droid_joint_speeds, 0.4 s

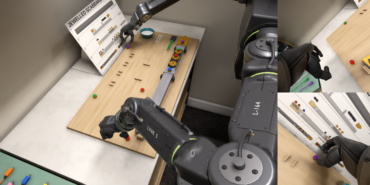R joints 82 39 -111 69 63 -35 51, 662 -260 65, -1 0 -100, 100 1 -1, 28, tips 13 19 104, 20 60 106, 5 59 105, -8 34 56, -18 33 50. L joints 78 90 -100 126 45 -46 55, 431 358 129, 0 0 -100, -100 -1 0, 22, tips 14 -15 90, 13 -64 91, 5 -36 62, -8 -34 55, -17 -33 50. Torso joints 734. Base. Camera 190 703 744, 28 -64 -71, -93 -37 -3

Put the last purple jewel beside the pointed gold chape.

[-0.16, -0.08, 0.02, -0.16, -0.10, 0.11, 0.06, 0.66, 0.000, 0.002, 0.000, 0.000, -0.005, -0.001, 0.000, -0.004, 0.000, 0.000, 0.000, 0.000, 0.000, 0.000, 0.000, 0.00, 0.00, 0.00, 0.00, 0.00, 0.00, 0.00, 0.72, 0.000, 0.000, 0.000, 0.000, 0.000, 0.000, 0.000, 0.000, 0.000, 0.000, 0.000, 0.000, 0.000, 0.000, 0.000, 0.000, 0.000, 0.000, 0.000]
